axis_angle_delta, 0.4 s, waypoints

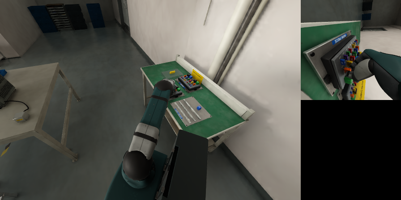R 63 -784 872, -50 -50 -71, 70 -71 1, 0, tips 15 39 124, 16 56 125, 6 45 64. Base. Head -68 46. Camera -30 99 1618, 26 -64 -72, -93 -38 0

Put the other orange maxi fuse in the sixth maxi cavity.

position: -0.2 0.1 -1.4; rotation: 1.00 0.00 0.05 0.5; gripper: 0.0; thumb: 0.6 3.5 -1.9; index: 0.8 -3.6 -2.1; middle: 0.0 0.0 -0.1
base: 0.0 0.0 0.0
head: 0.1 0.0
